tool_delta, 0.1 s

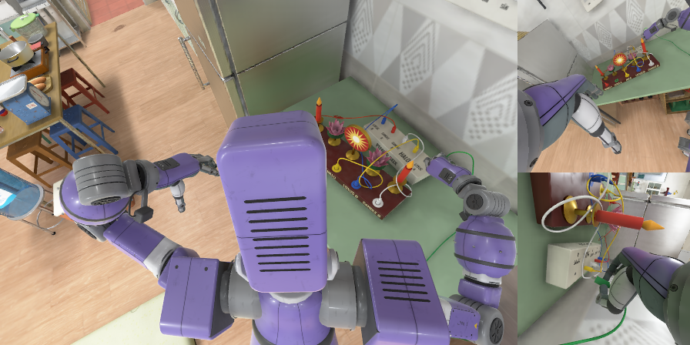R 486 781 446, 51 46 73, -82 0 57, 2, tips 18 34 105, 18 57 107, 6 45 62, -10 44 55. L -228 495 260, 0 100 0, -64 0 -77, 96, tips 15 12 123, 21 -106 124, 4 -106 125, -13 -107 122. Base. Camera 924, -14 85 50, 99 17 0

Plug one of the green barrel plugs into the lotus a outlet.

R491524534494489500499t502513493i503487492m500500500r500500500 L500500500 B500500500
